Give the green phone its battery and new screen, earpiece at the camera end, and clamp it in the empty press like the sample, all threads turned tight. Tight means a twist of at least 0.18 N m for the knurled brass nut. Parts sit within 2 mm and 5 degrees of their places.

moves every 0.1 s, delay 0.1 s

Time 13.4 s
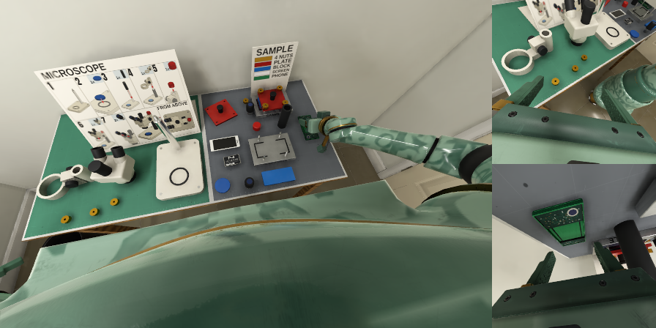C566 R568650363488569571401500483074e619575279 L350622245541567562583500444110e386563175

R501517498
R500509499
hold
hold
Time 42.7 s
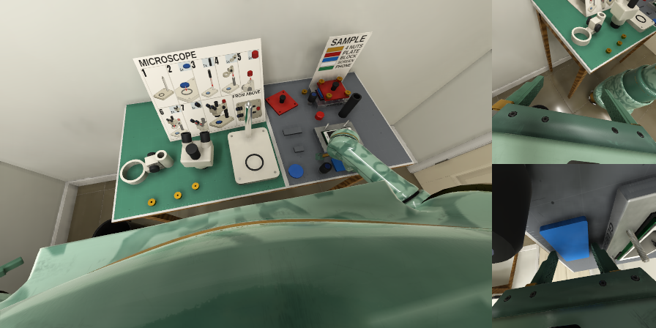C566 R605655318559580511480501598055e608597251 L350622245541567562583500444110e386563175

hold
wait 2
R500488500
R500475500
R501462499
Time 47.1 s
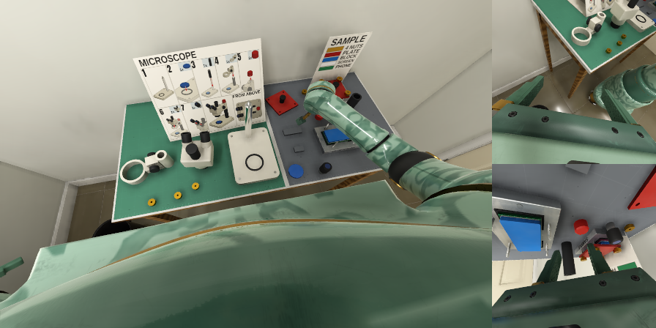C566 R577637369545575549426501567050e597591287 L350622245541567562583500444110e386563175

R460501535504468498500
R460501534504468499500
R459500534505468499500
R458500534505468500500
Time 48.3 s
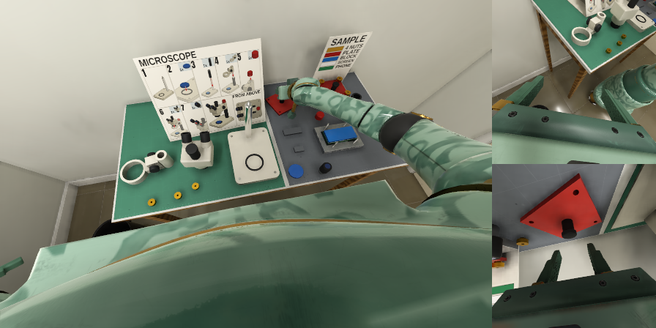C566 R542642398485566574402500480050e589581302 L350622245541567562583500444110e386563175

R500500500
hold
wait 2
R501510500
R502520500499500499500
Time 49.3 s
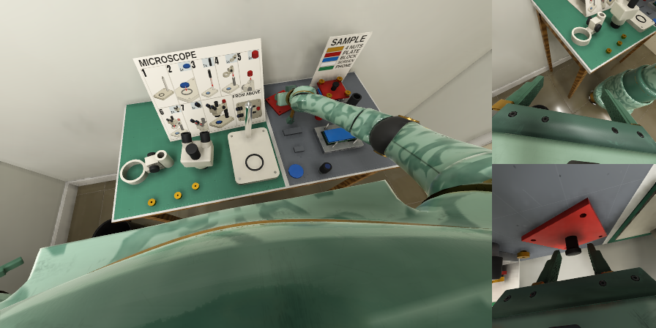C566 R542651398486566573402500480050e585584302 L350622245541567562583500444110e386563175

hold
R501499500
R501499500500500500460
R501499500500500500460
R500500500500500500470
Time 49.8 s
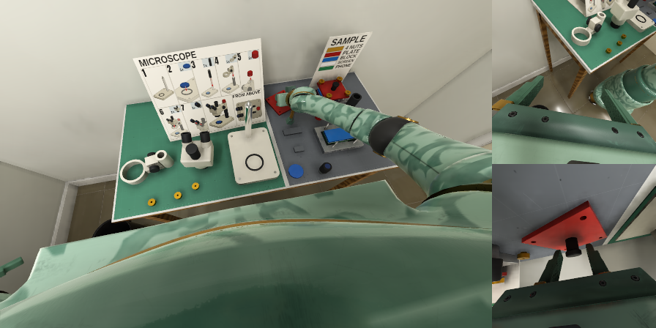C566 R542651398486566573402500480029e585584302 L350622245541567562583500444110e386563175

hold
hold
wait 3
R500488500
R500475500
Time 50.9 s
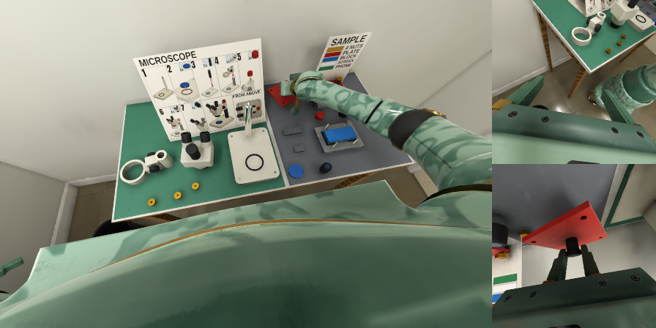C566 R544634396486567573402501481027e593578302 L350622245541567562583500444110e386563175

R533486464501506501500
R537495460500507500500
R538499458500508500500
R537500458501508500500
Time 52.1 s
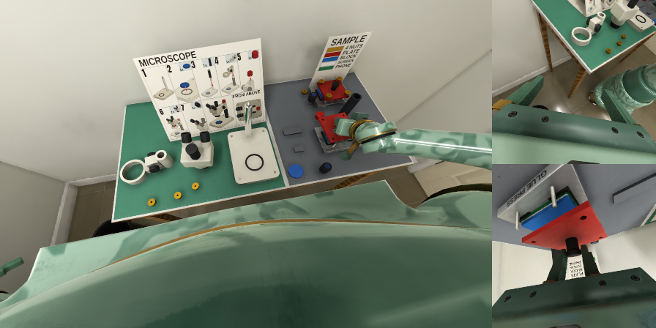C566 R590629345510567574401500513027e632554269 L350622245541567562583500444110e386563175

R516507482
R508510491
R503508496
R501502499500501500500
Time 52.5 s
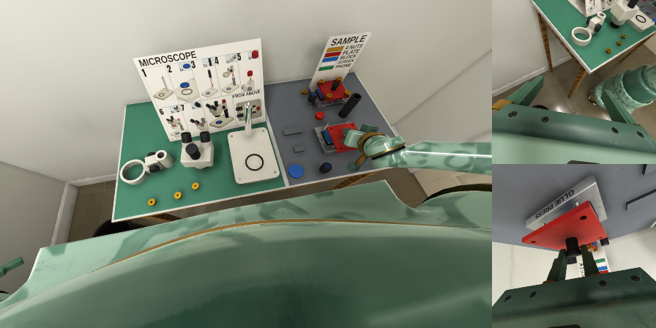C566 R596633338513567574401500517027e634549267 L350622245541567562583500444110e386563175

hold
hold
R499499500
hold
hold
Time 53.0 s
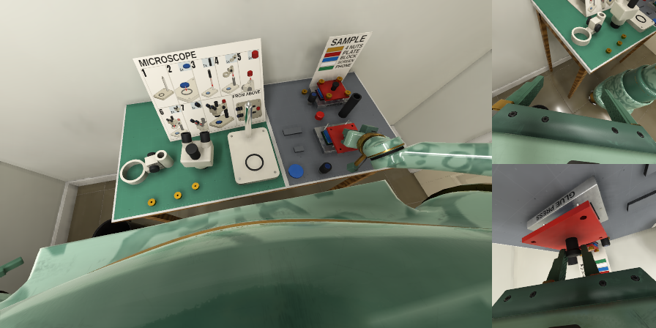C566 R596633338513567573402500518027e634550267 L350622245541567562583500444110e386563175

hold
R502500508
R503501517
R504501522500500499500
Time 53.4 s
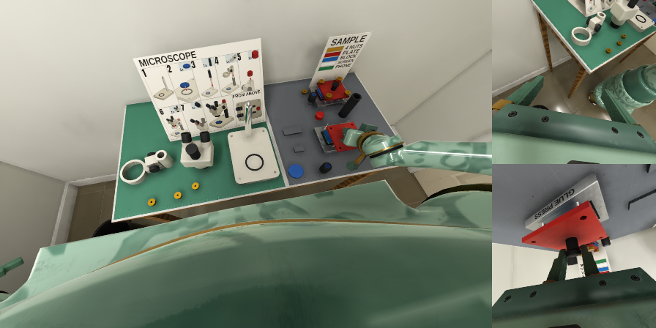C566 R596633340513567573402500518027e634550267 L350622245541567562583500444110e386563175

R504502521
R502503515
R501504508500500500500
R501503502
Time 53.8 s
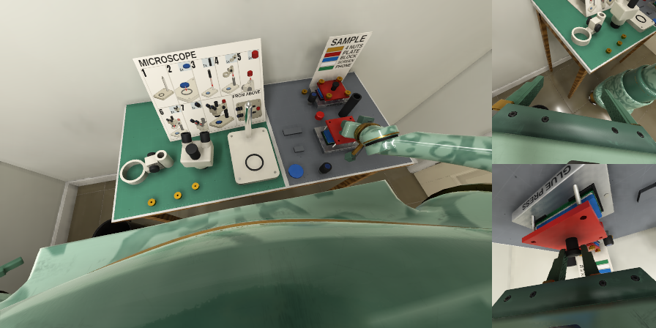C566 R597635348514567573402501518027e632555268 L350622245541567562583500444110e386563175

hold
R500499499
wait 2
R500501500
R500504500
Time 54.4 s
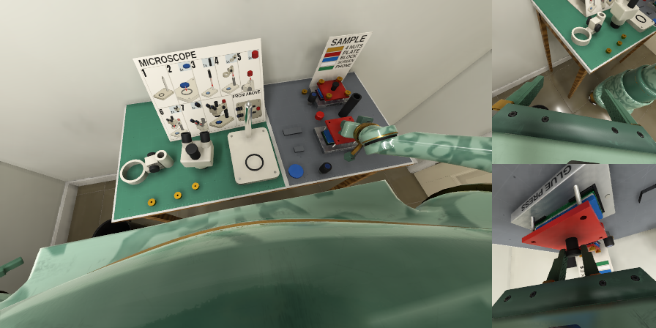C566 R598636348514567573402501518027e632556269 L350622245541567562583500444110e386563175

R500505499
R500504499
R500504499
R500505499
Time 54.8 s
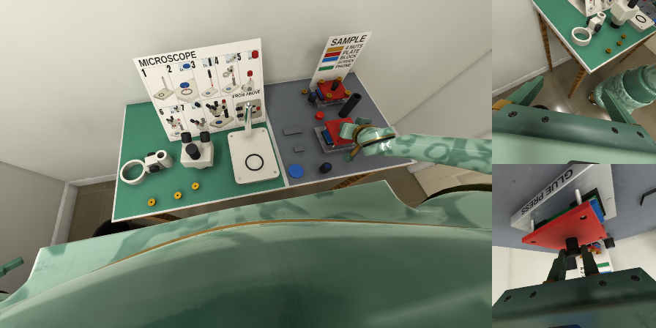C566 R598638348514567573402501518027e631557269 L350622245541567562583500444110e386563175

R500505500
R500504500
R500504499
R500504499
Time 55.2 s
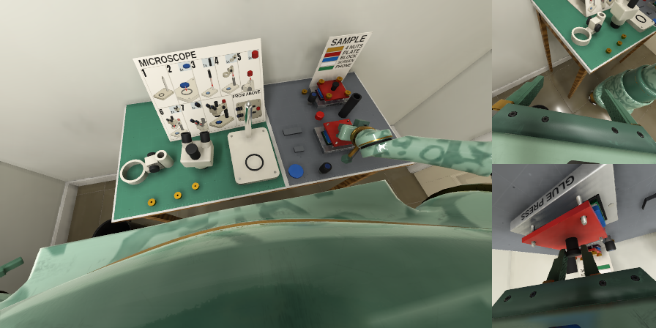C566 R598640348514567573402501518027e631559269 L350622245541567562583500444110e386563175

hold
R499501500
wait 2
R500499500
hold
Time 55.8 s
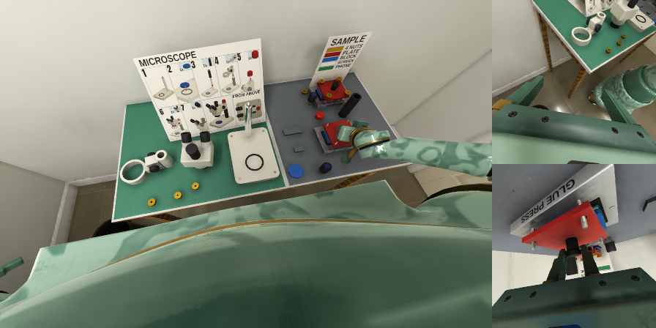C566 R598641348514567573402501518027e631560269 L350622245541567562583500444110e386563175

hold
hold
R500500500500500500512
hold
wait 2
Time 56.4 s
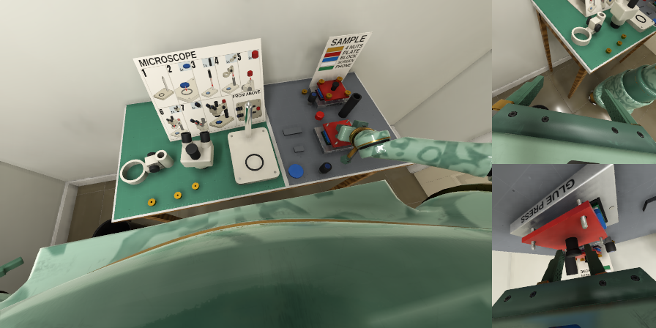C566 R598641348514567573402501518039e631560269 L350622245541567562583500444110e386563175

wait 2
R500492500
R500484499
R500478499
R500475500
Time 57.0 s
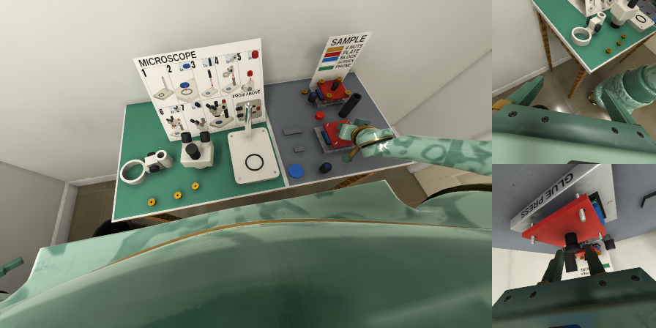C566 R597638348514567573402501518039e631557269 L350622245541567562583500444110e386563175

R500480500
R500487500
R500494500
hold
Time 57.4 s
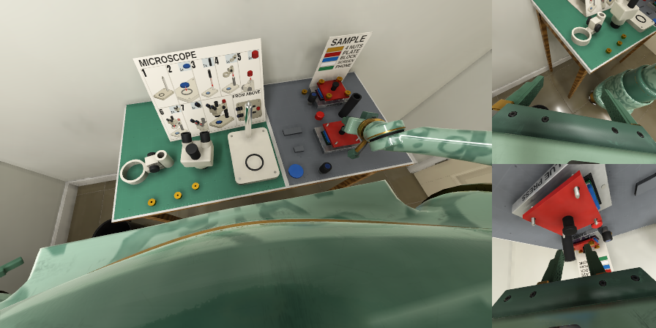C566 R597630348514567573402501518039e633551268 L350622245541567562583500444110e386563175

hold
R500499500 L500499500
R500498500
Re502499501 L500499500e500503498
Re502500502 Le501506497
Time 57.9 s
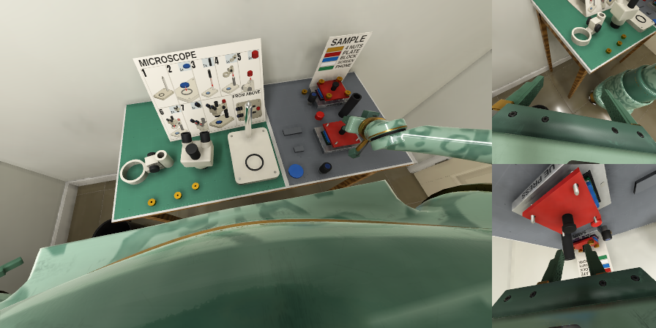C566 R597629348514567573402501518039e633550268 L350622245541567562583500444110e386562175

R500500500e502501502 Le501508497
Re502500501 Le501507498
Re502501501 Le501508498
R500500500 L500500500
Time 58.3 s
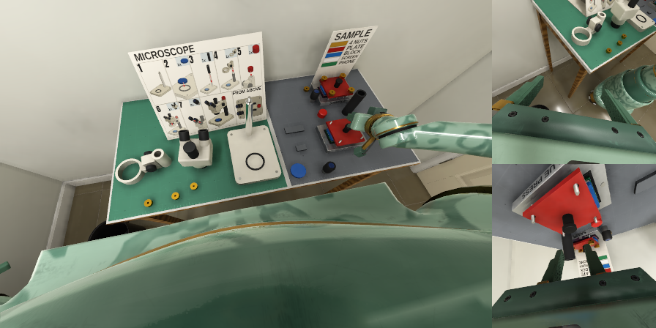C566 R598622346514567573402501518039e635544267 L350615243541567562583500445110e387559172

Re500500502 Le501504499
hold
hold
hold
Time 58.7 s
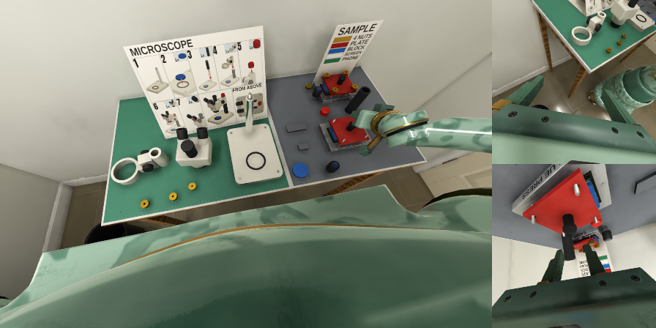C566 R598618345514567573402501518039e635540266 L350611241541567562583500445110e387556170

hold
hold
R500497500500500501503
R500493500
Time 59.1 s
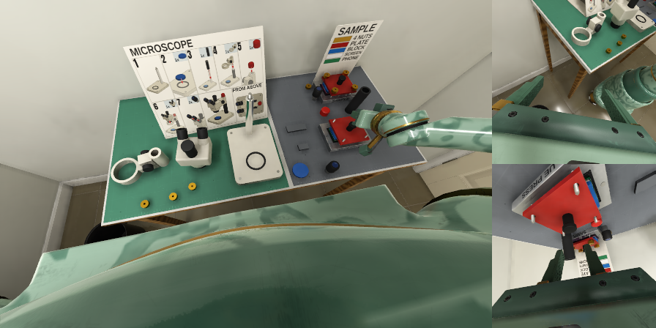C566 R598618345514567573402501518039e635540266 L350611241541567562583500445110e387556170

R500494500
hold
hold
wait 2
B502498500
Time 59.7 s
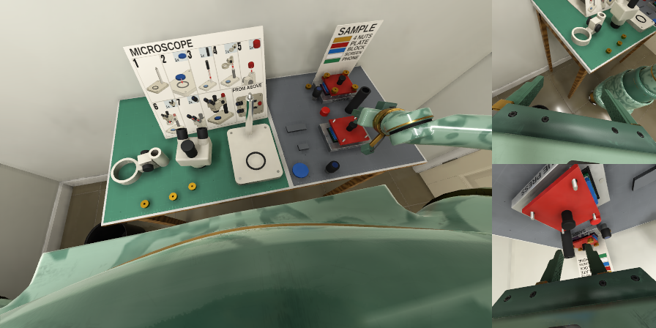C566 R598616345513567573402500518042e636538266 L350611241541567562583500444110e387556170

B509491500
B517481501
B524474502
B527470502
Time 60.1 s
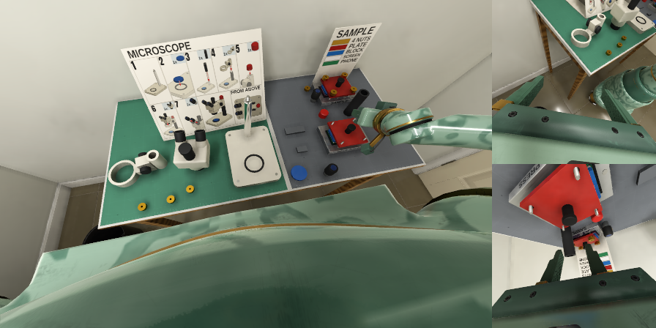C566 R599616345514567573402500518042e636538267 L351611242541567562583500444110e388556171

B527471501
B523476501
B516483501
hold
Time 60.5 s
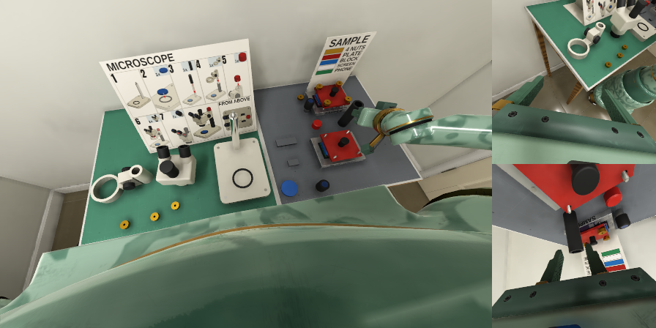C566 R598616345513567573402500518042e635538266 L350611241541567562583500444110e387556169

hold
hold
hold
hold
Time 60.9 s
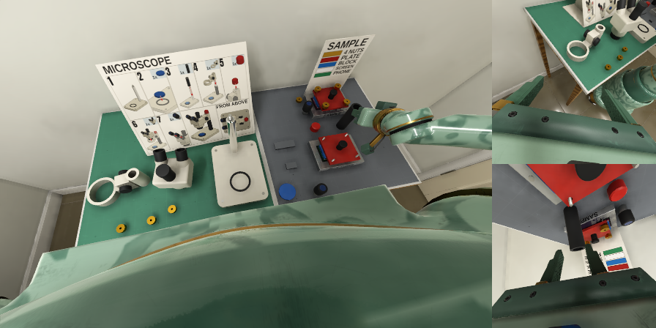C566 R598616345513567573402500518042e636538267 L350611241541567562583500445110e387556171

hold
hold
L500500499
hold
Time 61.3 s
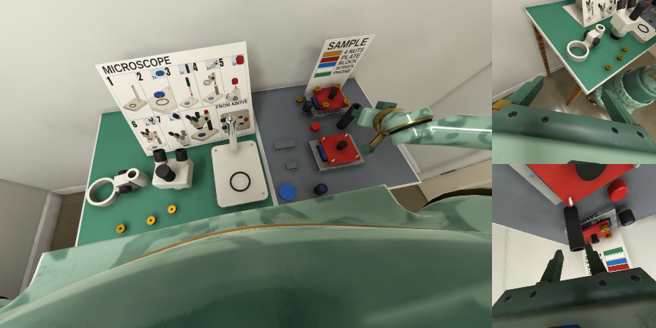C566 R598616345513567573402500518042e636538266 L350611241541567562583500444110e387556170

hold
R496492505500503500500
R491485511500506500500
R485489518500510500500
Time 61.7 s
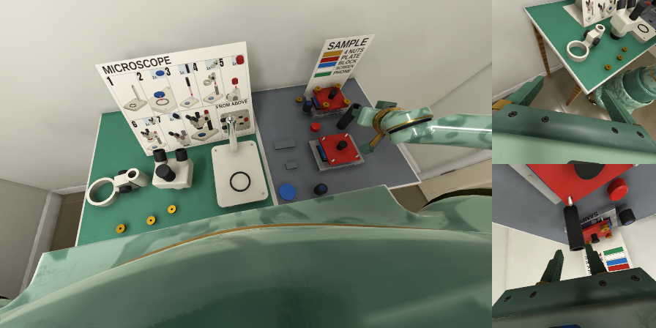C566 R597615346515567573402500519042e635539266 L350611241541567562583500444110e387556170

R480496523501513500500
R477500527501515500500
R477501527500516500500
R475503527500516500500
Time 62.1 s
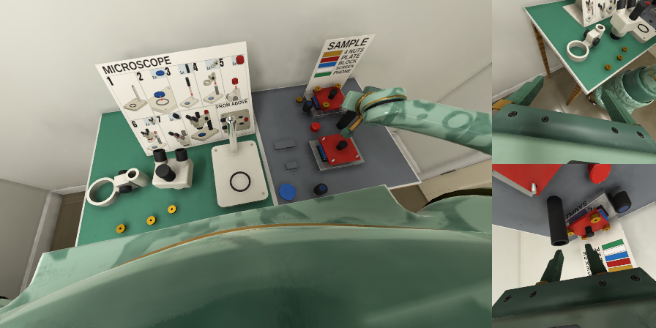C566 R590612355527566570407500537042e629560273 L350611241541567562583500444110e387556170

R474506528500517500500
R473510530501518500500
R472515531501518499500
R471519531501518499500
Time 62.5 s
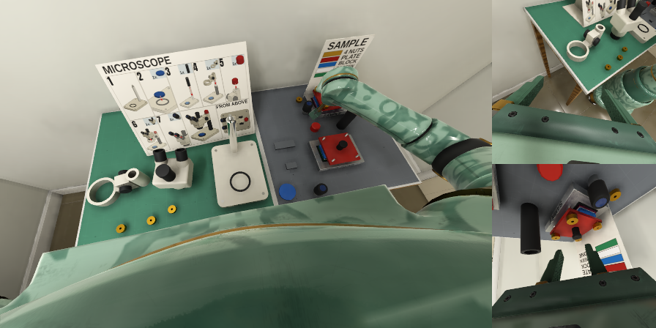C566 R578615368544567560419500559042e608581287 L350611241541567562583500444110e387556170

R471520530501518500500
R473519528501517500500
R476519525501515499500
R482519519501511499500
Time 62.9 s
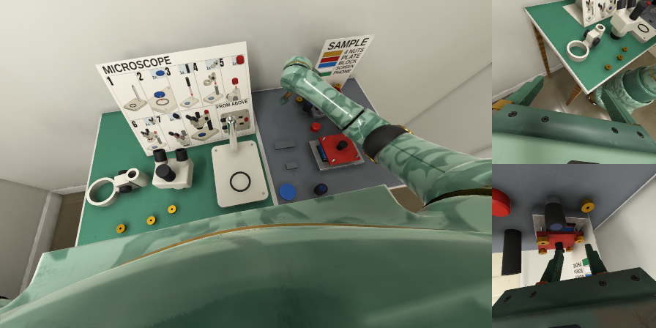C566 R566624381559566546438500578042e579587301 L350611241541567562583500444110e387556170

R487520513501508500500
R495520507
R500518502
R503510500
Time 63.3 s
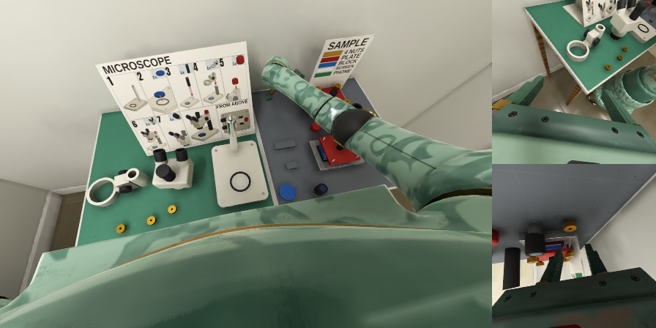C566 R559632387565566538449500586042e563583307 L350611241541567562583500444110e387556170

hold
R501501500500500500500
hold
hold
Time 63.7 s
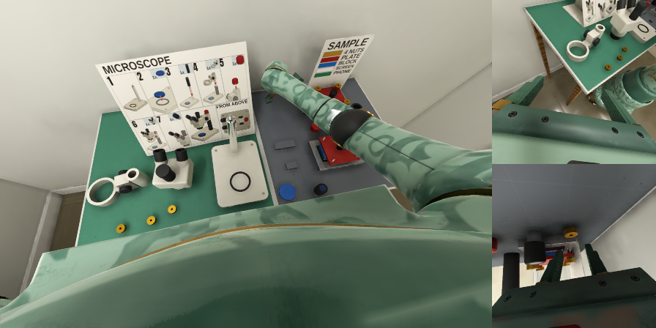C566 R560635388565566539448500586042e562584307 L350611241541567562583500444110e387556170

hold
R502507500
R502514501
R501516501
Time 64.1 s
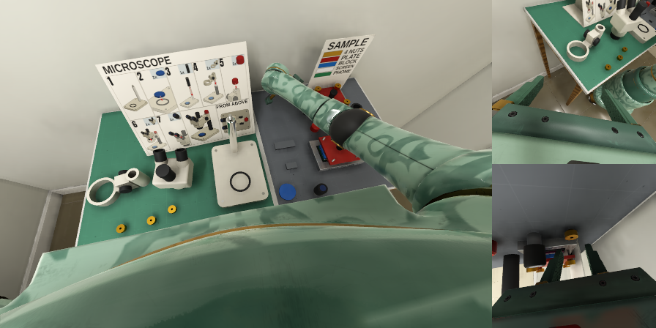C566 R560637388565566539449500586042e562583307 L350611241541567562583500444110e387556170

R500515501
R500512500
R500508500
R501504500
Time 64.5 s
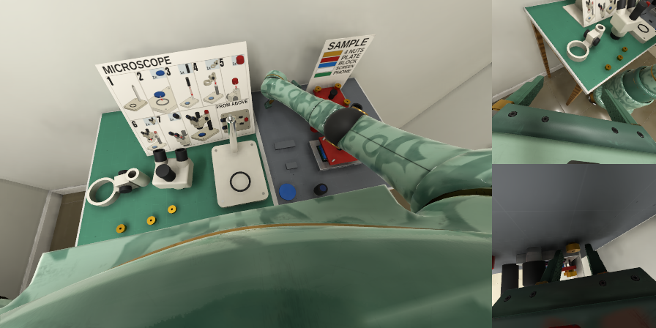C566 R560643388565566539449500586042e558583307 L350611241541567562583500444110e387556170

hold
hold
R500500500500500500460
R500500500500500500460
R500499500500500500460
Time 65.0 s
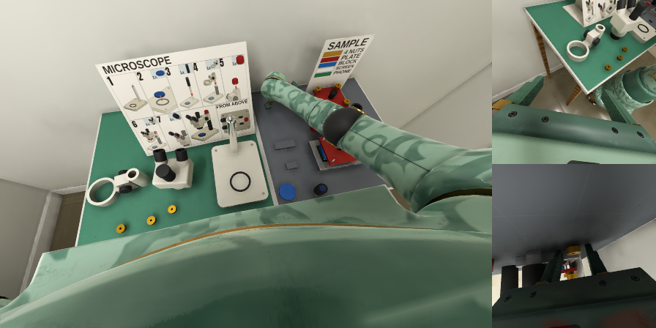C566 R560644388565566539449500586042e557583308 L350611241541567562583500444110e387556170

R500499499500500500490
R500500499500500500490
R500500500500500500490
hold
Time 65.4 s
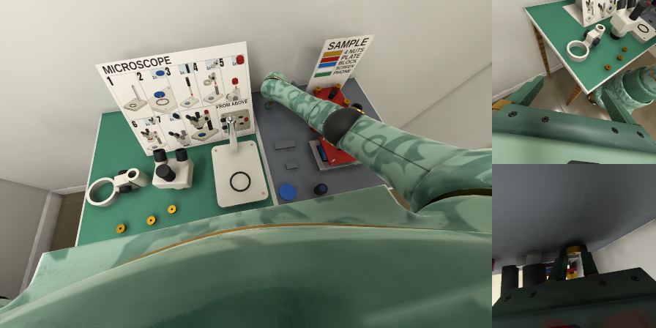C566 R560644388565566539449500586025e557583307 L350611241541567562583500444110e387556170

hold
hold
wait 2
R500488500
R501475499
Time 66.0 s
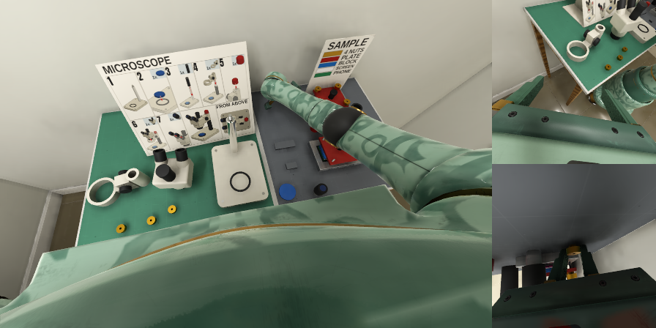C566 R560644388565566539448500586025e557583308 L350611241541567562583500444110e387556170

R503462496
R506455491
R512466479e529510488
R519480465
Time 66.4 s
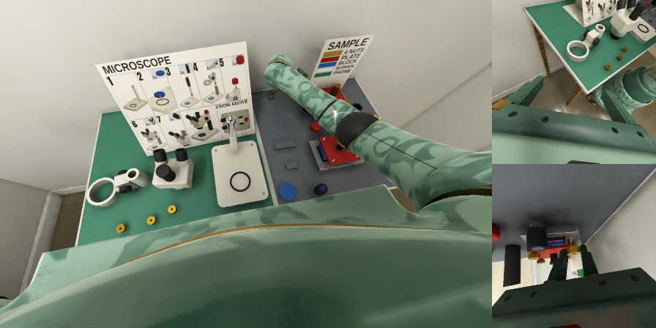C566 R562627385564566539448500585025e566585306 L350611241541567562583500444110e387556170

R525489455
R528494450
R528496449
R528496448
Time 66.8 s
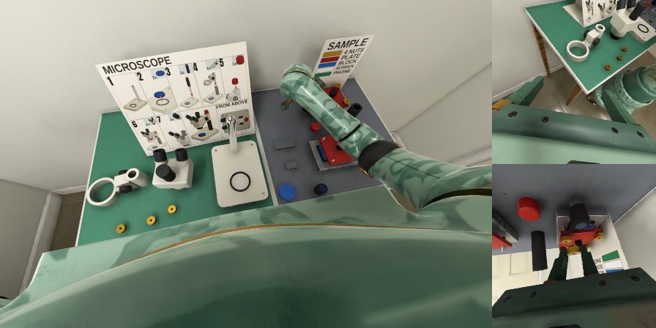C566 R571623366564566540447499585025e581594293 L350611241541567562583500444110e387556170

R529497447
R529497447
R528498448500502499500e527504454
R528499447e529499454
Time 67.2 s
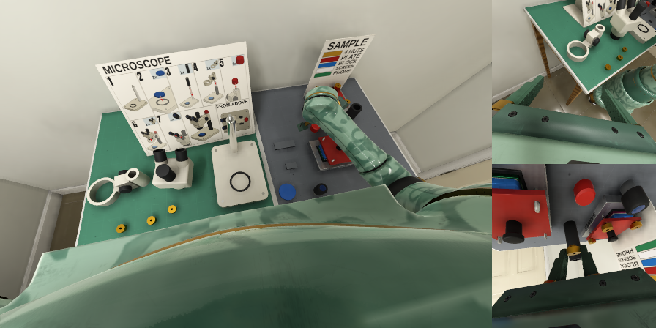C566 R583621344564566540447499585025e594600273 L350611241541567562583500444110e387556170

R528500447e531492452
R527502449e533485454
R523506456e531479462
R518512465e527478472
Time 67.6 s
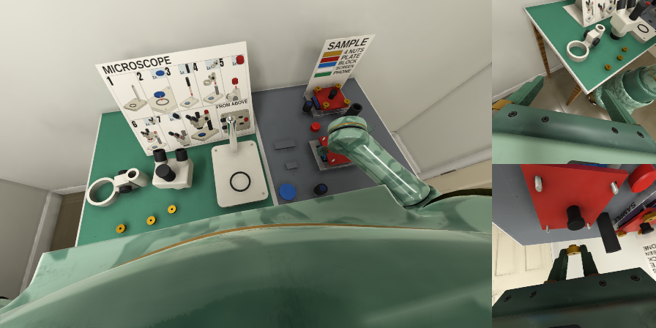C566 R595620322564565540448499585025e609596253 L350611241541567562583500444110e387556170

R511515479
R505516492
R502510498
hold
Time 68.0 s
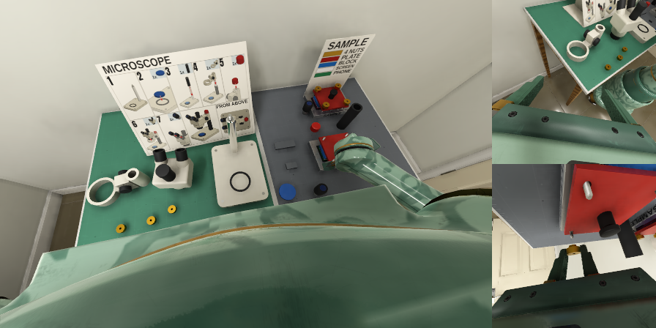C566 R599627314565565539448500586025e617589245 L350611241541567562583500444110e387556170

hold
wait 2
R499501500
R499502501499500500500
R499503501
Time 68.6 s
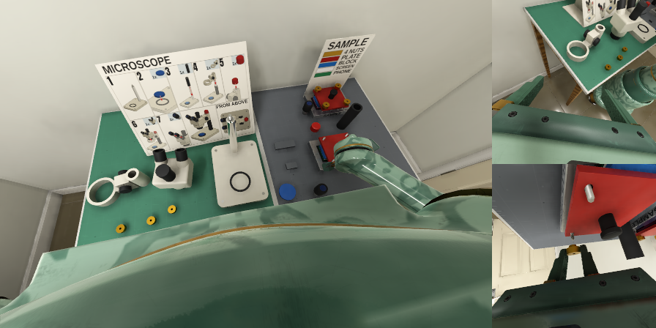C566 R599627314565566539448500586025e617589245 L350611241541567562583500444110e387556170

R499503500499500501500
R500504500
R500504500
R500505500
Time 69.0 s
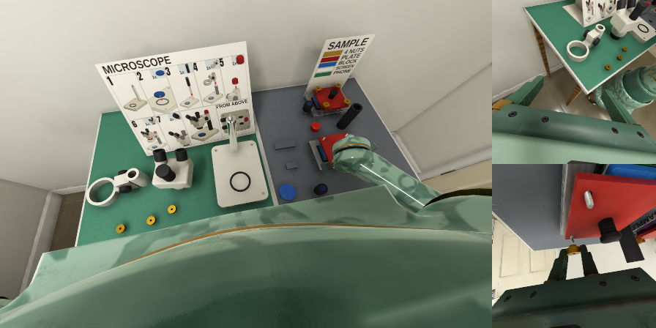C566 R598628314564567538448501586025e617589246 L350611241541567562583500444110e387556170

R500505500
R500505500
R500506499
hold
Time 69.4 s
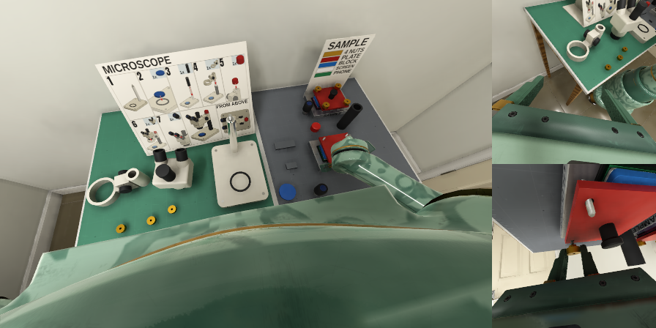C566 R598630315564566538448501586025e617589246 L350611241541567562583500444110e387556170

R500501499
hold
hold
R500500499499500500512
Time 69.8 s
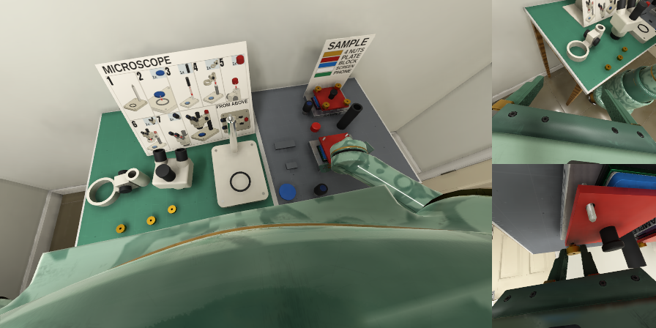C566 R598631315564566538448501586025e617589247 L350611241541567562583500444110e387556170

hold
R500500499
hold
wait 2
R500488500500500500505
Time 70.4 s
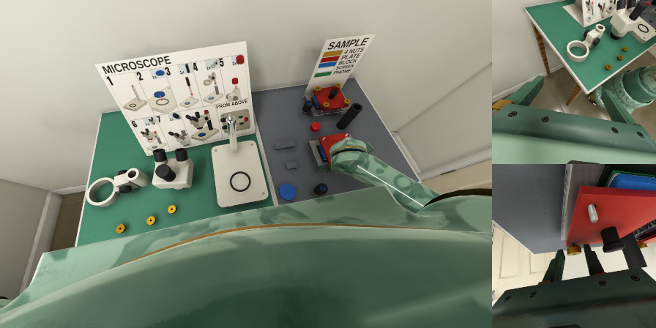C566 R598632314564567538448501586037e617589246 L350611241541567562583500444110e387556170

R501478500499500502500
R501477500494498510500
R501480500489496518500e517480500
R500488500486494522500e521474502
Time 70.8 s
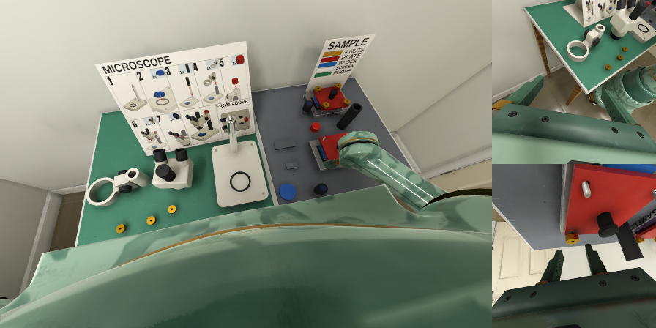C566 R598624315559572536447501585042e618588245 L350611241541567562583500444110e387556170

R499497499484494524500e518476501
R499500499483494525500
R498500499483494524500
R498500499485495521500e506490506
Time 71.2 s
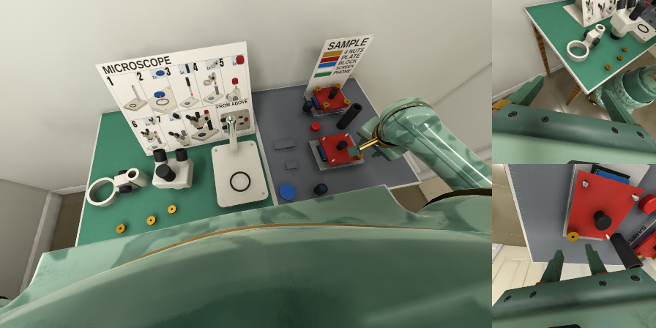C566 R598622314527594520440501580042e626578246 L350611241541567562583500444110e387556170

R499502499487496517500
R499507499491497511500
R499510499495499506500
R499507499
